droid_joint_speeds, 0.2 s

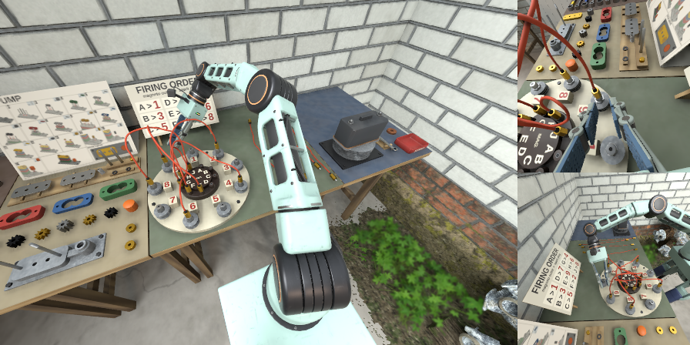R joints 17 62 41 55 9 79 -101, 630 195 113, -20 67 -71, 96 28 -1, 24. Torso joints 307. Base. Camera -9 105 589, 60 -25 -76, -38 -92 0

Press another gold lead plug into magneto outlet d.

[-0.12, -0.24, -0.35, -0.35, -0.31, 0.11, 0.43, 0.83, 0.000, 0.000, 0.000, 0.00]
